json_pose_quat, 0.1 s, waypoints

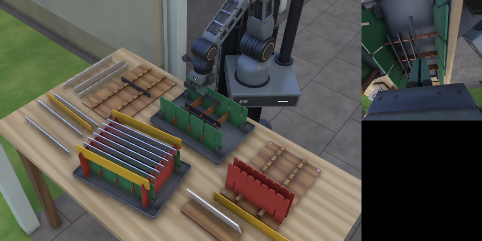R 304 -244 961, -1 -1 -100, -75 66 0, 3. Base. Camera 1446 -340 1952, -70 1 -71, 1 100 0
{"arm": {"position": [0.304, -0.244, 0.961], "rotation": [0.004, 0.413, -0.911, 0.001], "gripper": 0.003}, "base": [0.000, 0.000, 0.000]}

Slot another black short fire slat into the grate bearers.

{"arm": {"position": [0.320, -0.224, 0.934], "rotation": [-0.001, 0.416, -0.910, -0.002], "gripper": 0.000}, "base": [0.001, 0.000, -0.001]}
